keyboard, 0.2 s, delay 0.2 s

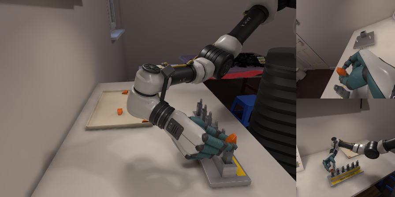R 166 264 301, 91 40 3, 5 -4 -100, 7, tips 17 31 124, 19 61 126, 6 45 62, -10 43 56, -22 42 50. Base. Camera 366, -2 44 90, 100 4 0

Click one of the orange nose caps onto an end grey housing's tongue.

> f1 x7 thumb 0 -4 2 index -1 4 2
